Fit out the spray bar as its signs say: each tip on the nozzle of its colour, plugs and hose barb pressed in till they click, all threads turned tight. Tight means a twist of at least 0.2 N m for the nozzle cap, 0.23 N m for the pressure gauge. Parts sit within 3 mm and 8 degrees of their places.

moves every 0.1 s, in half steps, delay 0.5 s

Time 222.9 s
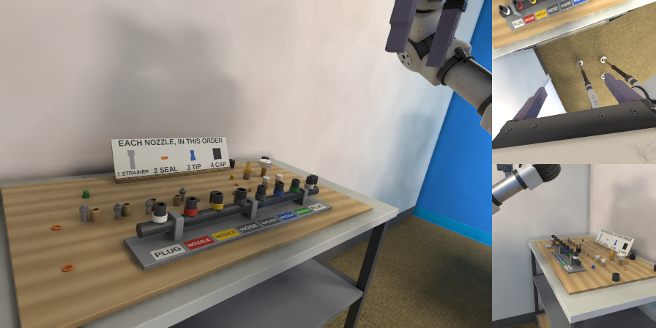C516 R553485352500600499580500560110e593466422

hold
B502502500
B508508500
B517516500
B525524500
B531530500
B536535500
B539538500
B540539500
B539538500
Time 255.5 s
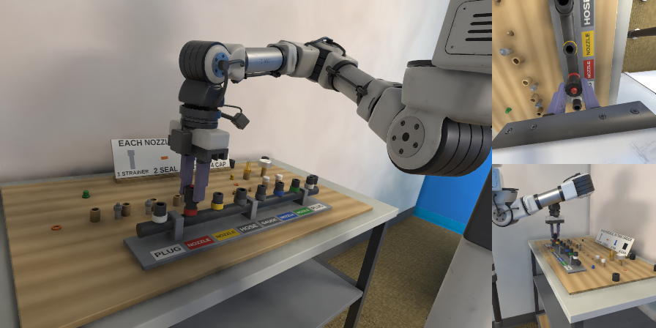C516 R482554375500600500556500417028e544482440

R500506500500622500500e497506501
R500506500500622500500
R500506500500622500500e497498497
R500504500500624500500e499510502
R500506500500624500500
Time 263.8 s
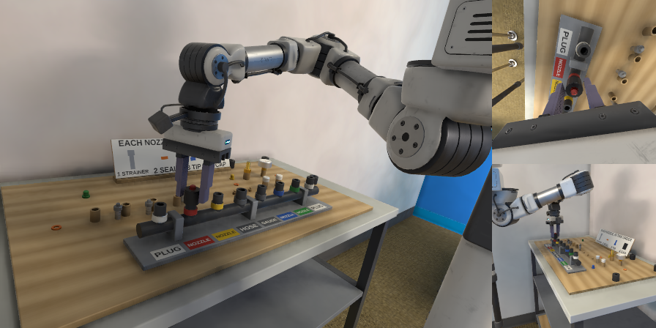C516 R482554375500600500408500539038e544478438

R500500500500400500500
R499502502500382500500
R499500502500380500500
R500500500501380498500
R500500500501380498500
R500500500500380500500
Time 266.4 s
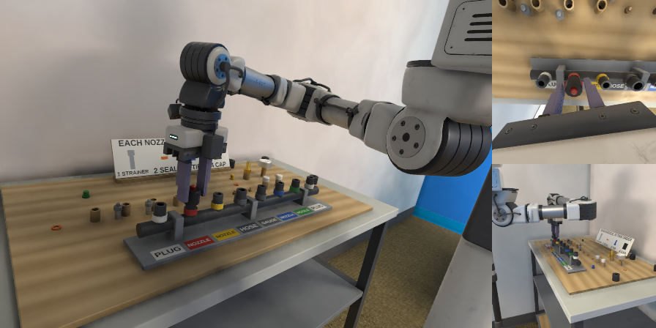C516 R482554375499600500538500593038e540508443

hold
hold
hold
R500500500500500500493
R500500500500500500504
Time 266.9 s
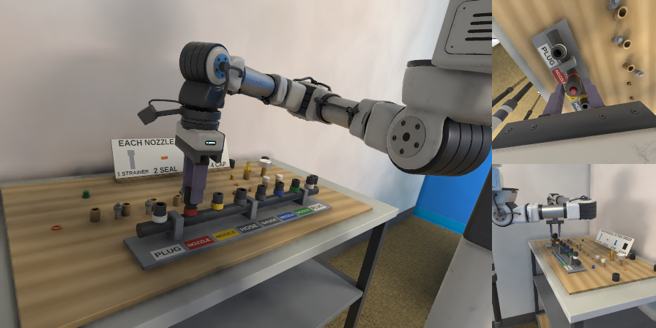C516 R482554375500600500438500579035e540507443

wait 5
R500500500500550500500
R500500500500600500500
R500500500500618500500
R500500500500620500500e504488502
R500500500500620500500
R500500500500620500500
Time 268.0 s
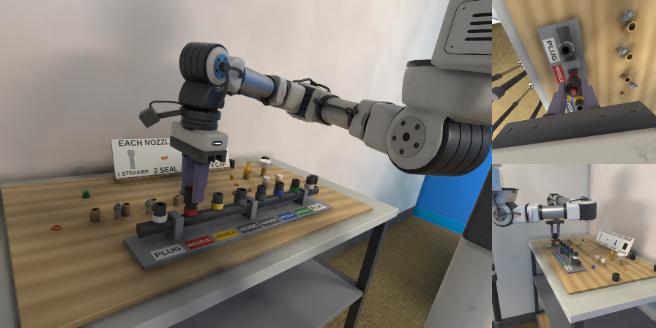C516 R482554375500600500446500584028e540506443

R500500500500622500500
R499500502500622500500
R500500500500620500500
R500500500500620500500
R500500500500620500500e504480500
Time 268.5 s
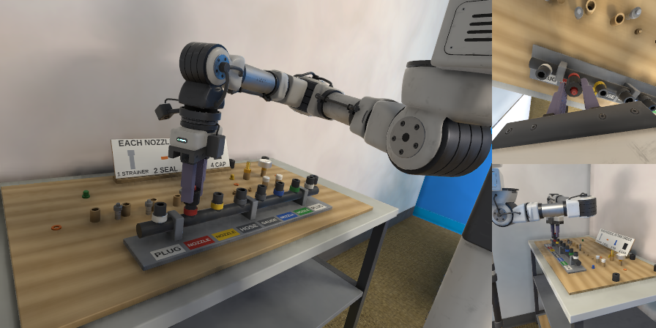C516 R482554375500600500541500591028e541503443

R500500500500620500500
R500500500500620500500
R500500500500620500500
R500500500500622500500
R500500500500622500500e504474495
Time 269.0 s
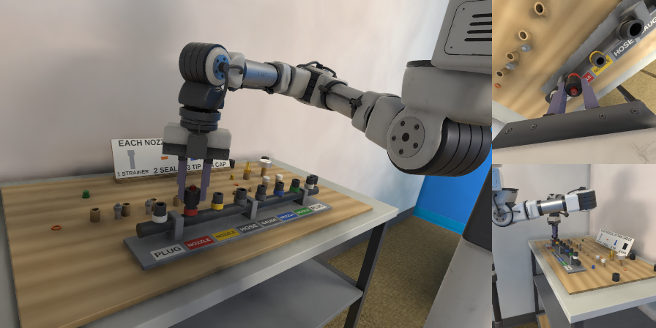C516 R482555375500600500600500491028e542495442

R500500500500620500500
R500500500500620500500
R500500500500620500500
R500500500500620500500e502480494
R500500500500620500500e499506502
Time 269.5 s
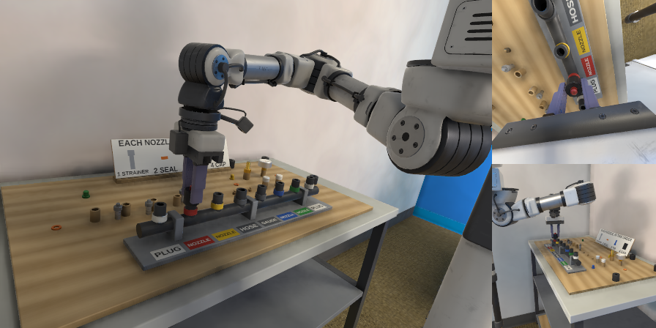C516 R482555375500600500535500406028e543488441

R500500500500622500500
R500500500502622501500e502496501
R500500500500620500500e499510502
R500500500500620500500
R500500500500612500510e501478492
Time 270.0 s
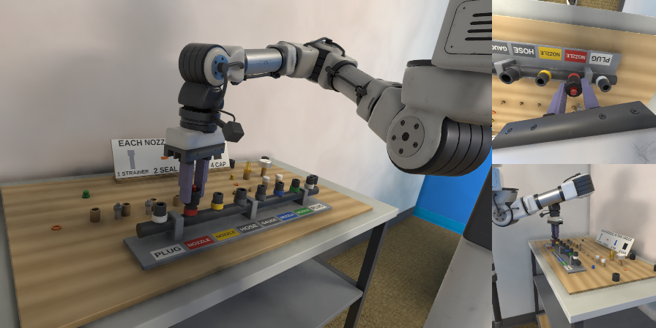C516 R482555375500600500432500427028e544483440

R500500500500572500500
hold
hold
R500500500500500500500
hold
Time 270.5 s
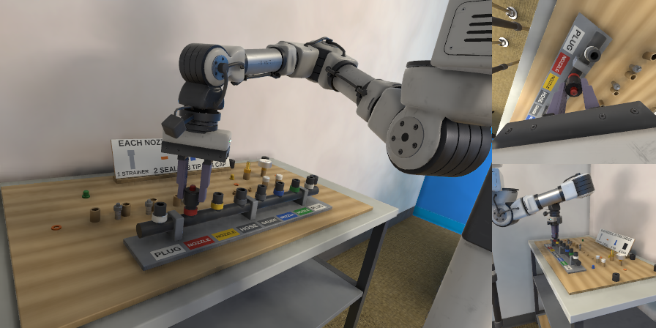C516 R482555375500600500404500528028e544480439

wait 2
R500500500500450500500
R500500500500400500500
R500500500500380500500
R500500500502380501500
R500500500502380501500e494536508
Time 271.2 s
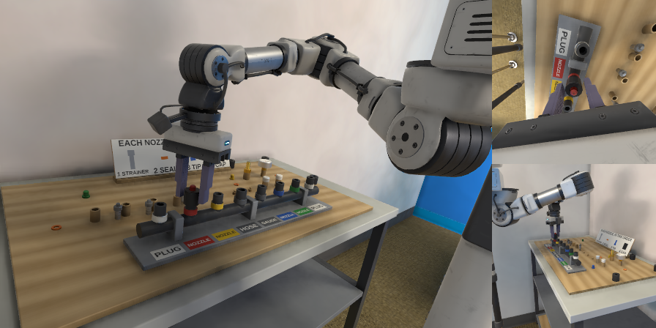C516 R482555375500600500408500539038e544479439

R500500500500380500500
R500500500500380500500
R500500500500380500500
R500500500500378500500
R500500500500380500500
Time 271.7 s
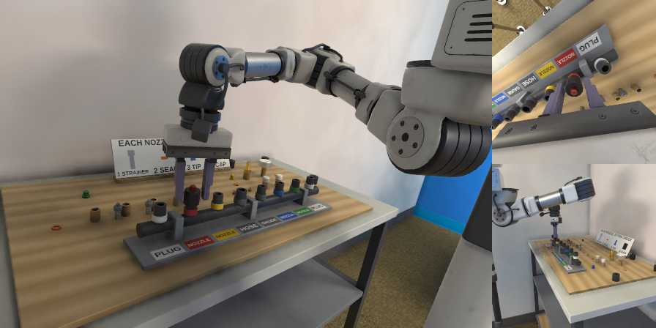C516 R482555375500600500419500441038e543488441

R500500500500380500500
R500500500500380500500e495528502
R500500500502380501500
R500500500502378501500
R500500500501378498500
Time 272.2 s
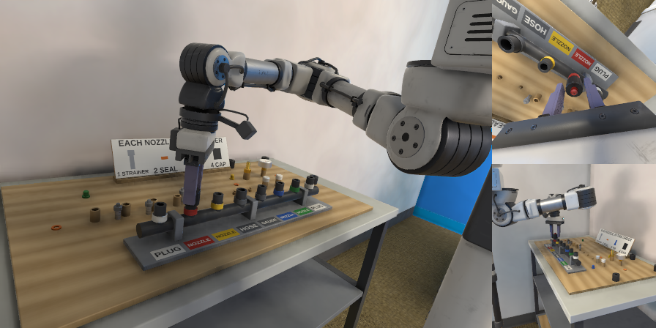C516 R482555375500600500518500402038e542495443

R500500500501380498500
R498500499500380500500e496524500
R500500500500380500500
R500500500500380500500
R500500500500380500500
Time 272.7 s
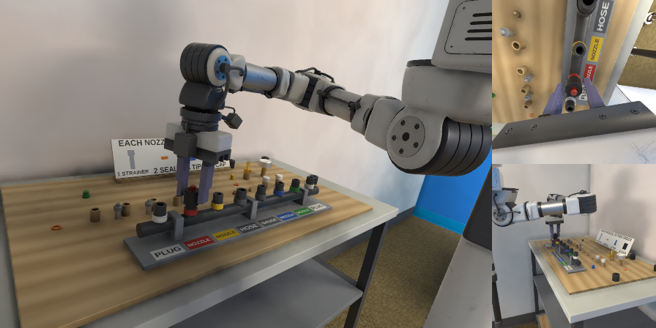C516 R482555375500600500596500474038e541501443

R500500500501380498500
R500500500501380498500
R500500500500380500500
R500500500500378500500e502494501
R500500500500378500500e506480502
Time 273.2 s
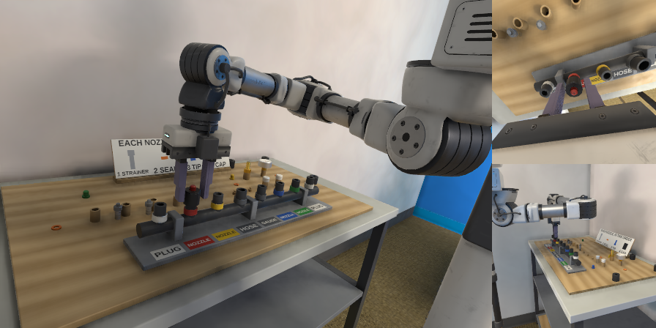C516 R482555375500600500566500575038e541506443

R499500502500388500484
R500500500500430500500
R500500500500474500500
hold
hold
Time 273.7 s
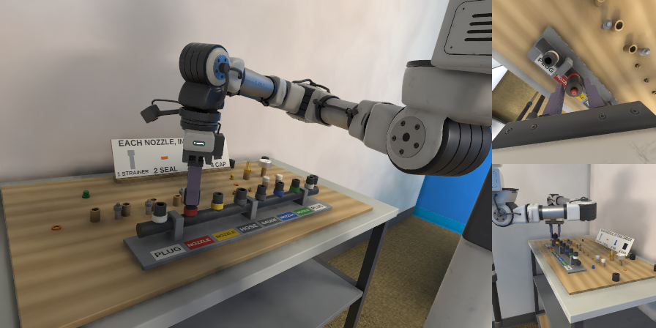C516 R482555375500600500461500592038e540506443

hold
hold
R500500500500500500493
hold
hold
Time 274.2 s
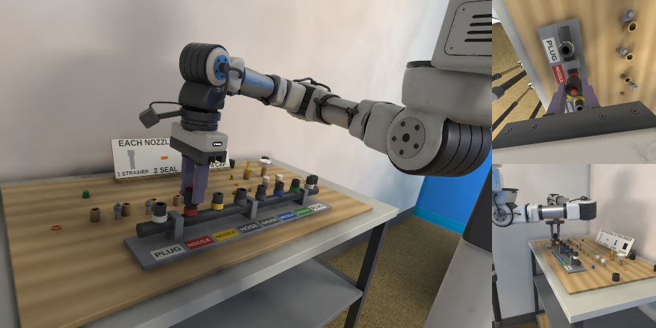C516 R482555375500600500434500575028e540507443

R500500500500548500500
R500500500500594500500
R500502500500612500500
R500502500500614500500e504488502
R499502502500616500500
R500502500500618500500
R499500502500618500500
R499500502500616500500
R499500502500620500500
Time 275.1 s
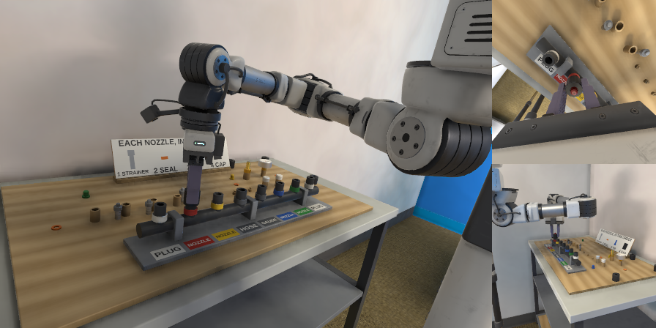C516 R482555375500600500491500600029e541504443

R500502500500620500500e503482499
R500502500500618500500
R500500500500618500500
R499500502500618500500
R499500502500618500500
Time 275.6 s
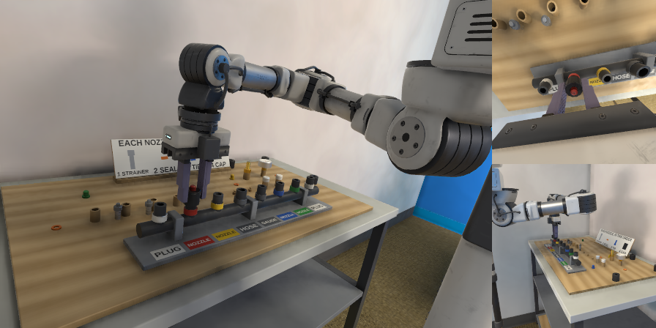C516 R482555375500600500587500549028e542498443

R500500500502618501500
R500500500500616500500e502476494
R500500500500618500500
R500502500500610500492
R500502500500572500500
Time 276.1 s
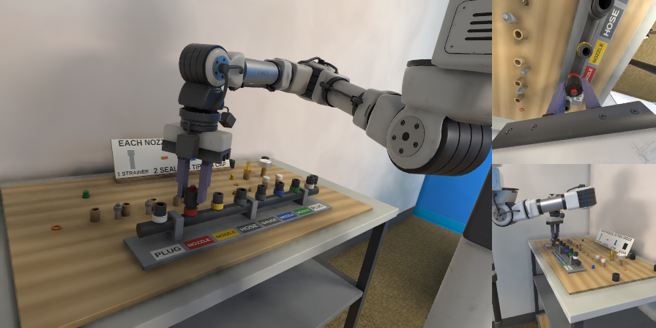C516 R482555375500600499586500449028e543492442

hold
hold
hold
hold
hold
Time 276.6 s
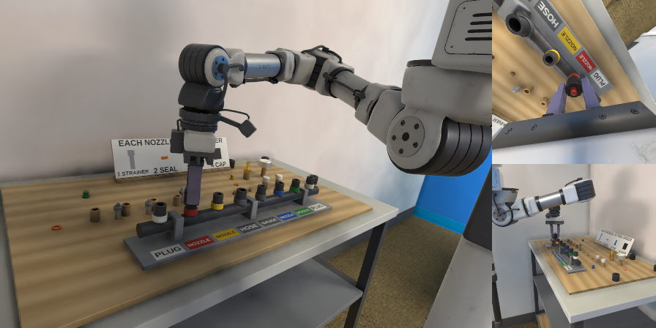C516 R482555375500600500516500401029e543486441

R500500500500504500510
hold
hold
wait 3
R500494500
R500480500
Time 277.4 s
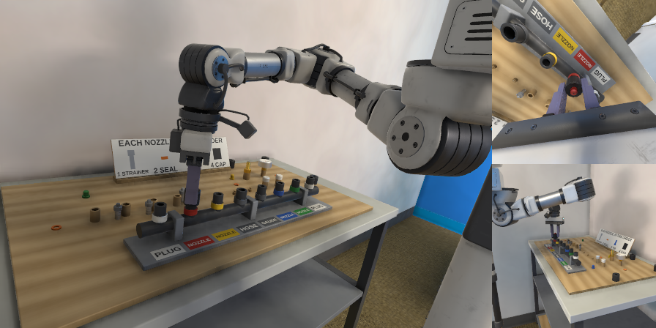C516 R482555375500600500510500401038e543485441

R495462502500496500500
R482450506500486500500
R455464510500464500500
R420500517500438500500
R398534523500420500489
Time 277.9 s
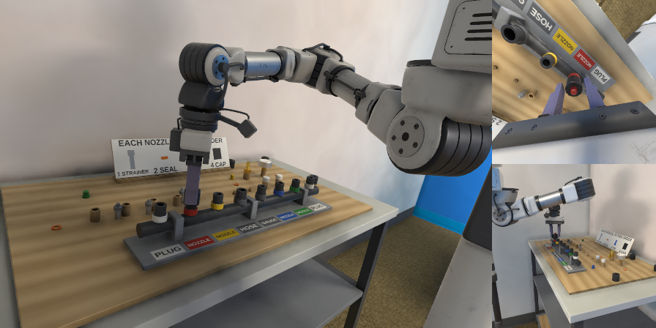C516 R482553375500600500509500400038e544484440

R395550524502414501500
R405554521502416501500
R416552520500426500500
R433546516499444502500
R455534510501464503500
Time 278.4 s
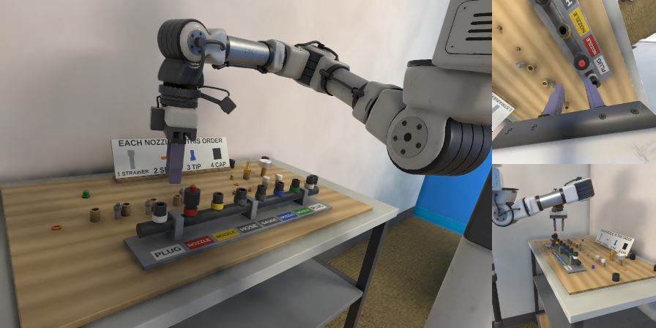C516 R466549379500600499549499413038e535488438

R474518505501480503500
R490506503
hold
hold
hold
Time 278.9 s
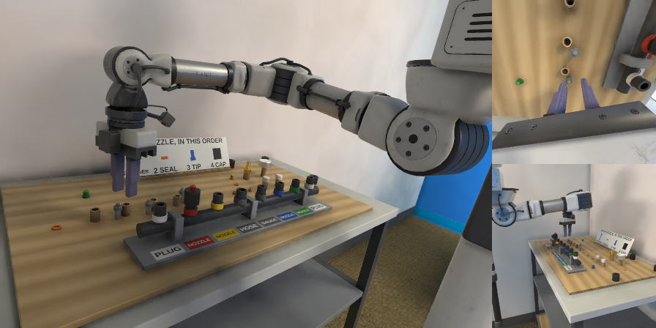C516 R446562383501600500589499455027e522499432

R500516500
R500530500
R501534498
R499526497
R500514500
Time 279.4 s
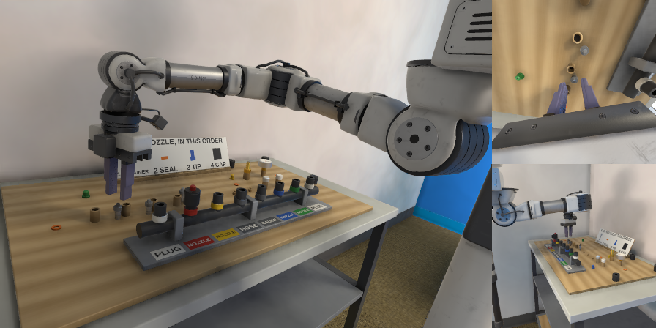C516 R445562384500600500591500458027e521499432

hold
R500500500
R500500500500500500484
R500500500
hold
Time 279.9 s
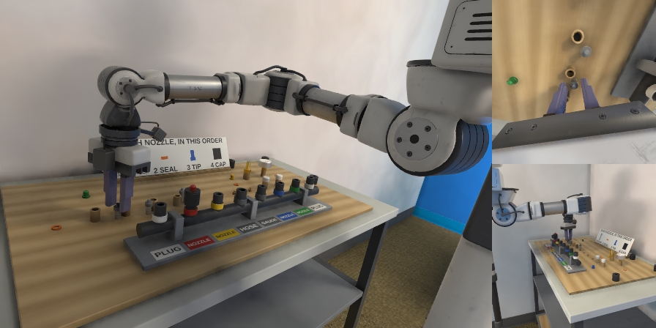C516 R445569384500600500591500458027e521502432

hold
hold
hold
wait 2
R500484500
R500466500
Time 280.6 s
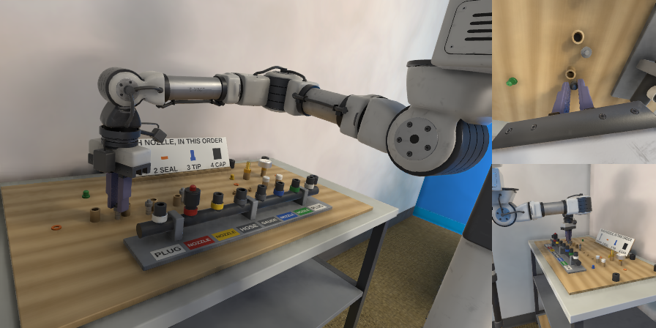C516 R445569384500600500591500458015e521502432

R504442500
R513420501500498500500
R530402501501496498500
R549398501501496498500e538454513
R577416501500496500500
R602444505500496500500
R617476505499496497500
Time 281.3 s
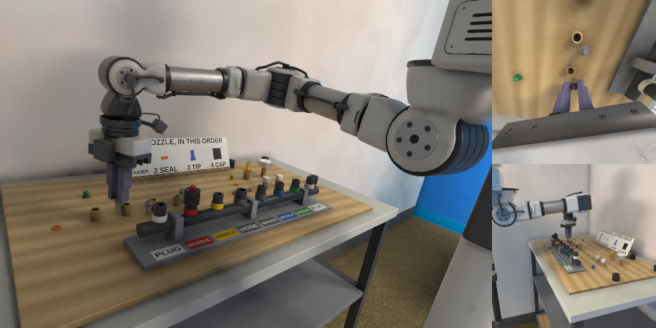C516 R446560384500600500591500458015e523496433

R621500504499496497500
R620516504499496497500
R609520504
R579516502501498498500
R549508501
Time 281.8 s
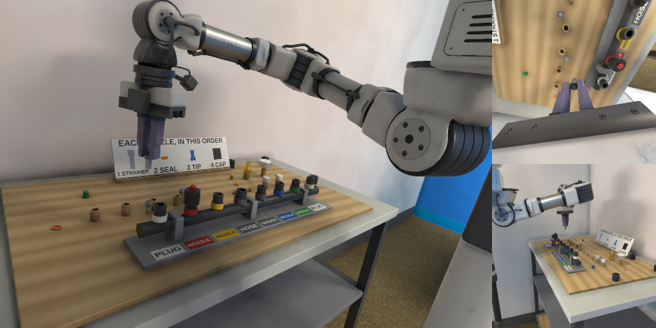C516 R465539384499600500592501462015e540487440

R523504501
hold
hold
hold
R500516500
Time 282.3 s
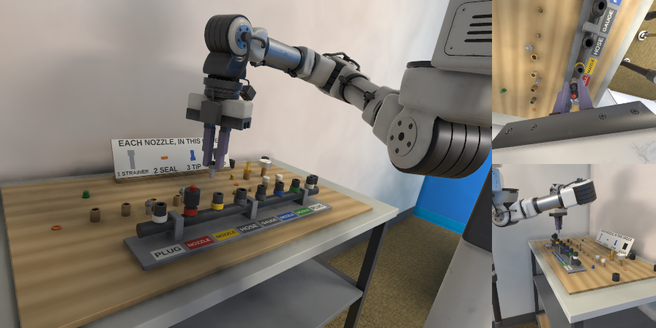C516 R492542385500600501593501464015e559489445

R500532500
R500536500
R500532500
R501528498
R500526500
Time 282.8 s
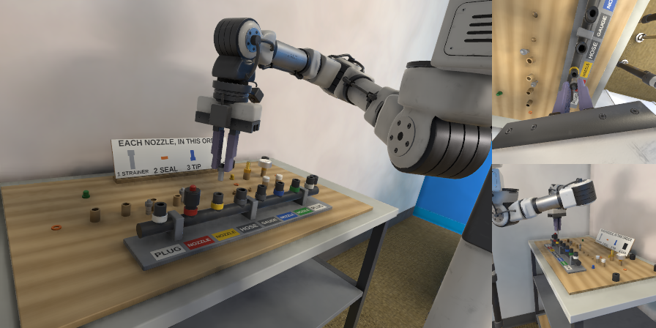C516 R493543385500600500593500464015e560489446

R500522500
R500520500
hold
hold
hold
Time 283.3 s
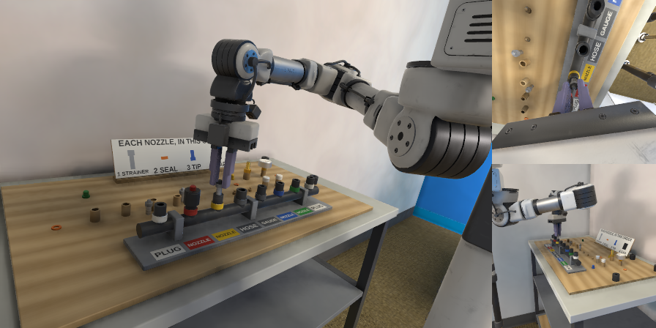C516 R493552385500600500593500465015e559493447

R500502500500500500510
hold
hold
hold
R500492500
R500478500
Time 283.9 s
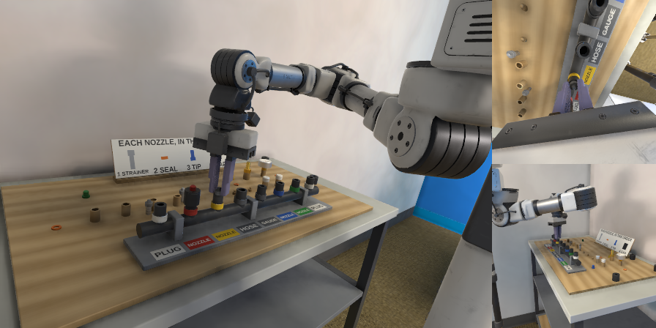C516 R493554385500600500593500464015e559494447

R486464498
R463456491500498500500
R431464483500496500500
R401486477500496500500
R386506473500496500503e393510467
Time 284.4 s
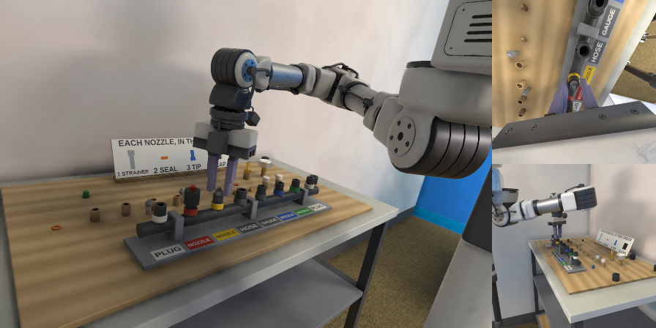C516 R493552385500600500593500464025e559493447

R382520471499494502500e393520460
R382530471499494502500
R383536474499494502500
R386542473499494502500
R388548473
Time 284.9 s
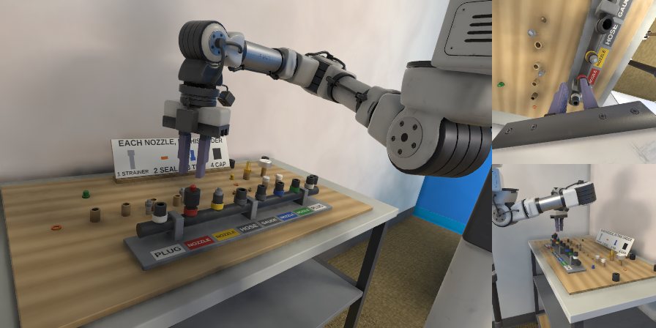C516 R473546380501600500594500467025e540491441

R391550475501496503500
R401552477501496503500
R421546483499496502500
R446534489
R472520495
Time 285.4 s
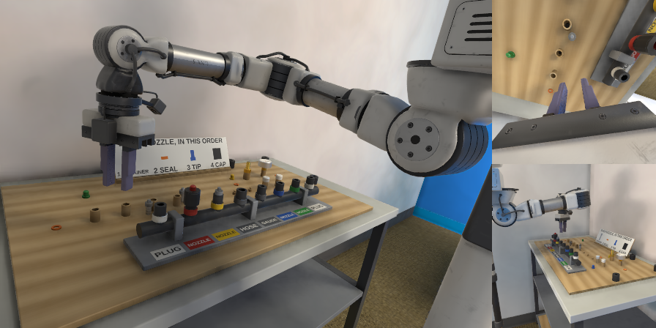C516 R445555374501600500596499472028e519495430

R490508498
hold
hold
R500514500
R500528500
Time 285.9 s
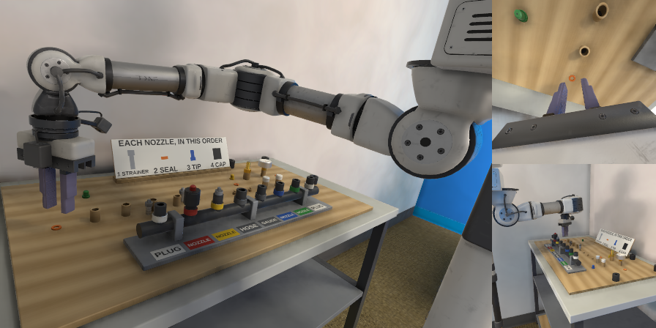C516 R425566369501600500597499474028e502503415

R500536500
R499534502
R500526500
R500516500
R500508500
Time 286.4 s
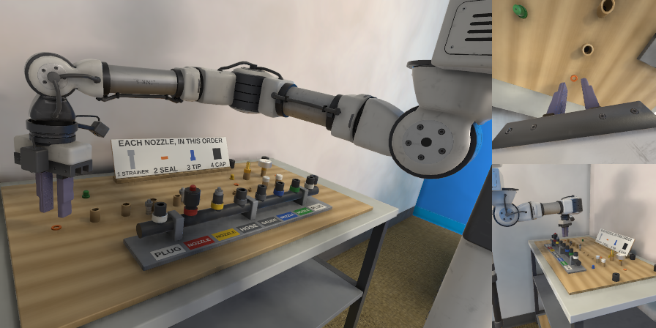C516 R424569369500600500597500474028e502505415

hold
R500504500500500500483
hold
hold
hold
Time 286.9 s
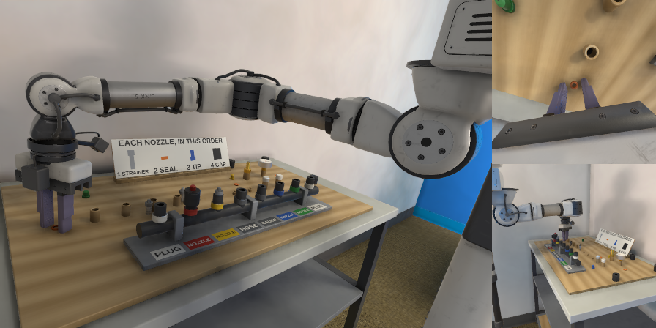C516 R424575369500600500597500474028e502508414

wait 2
R499488502
R505472504
R527456507500498500500
R554446511
R579442519500498500500
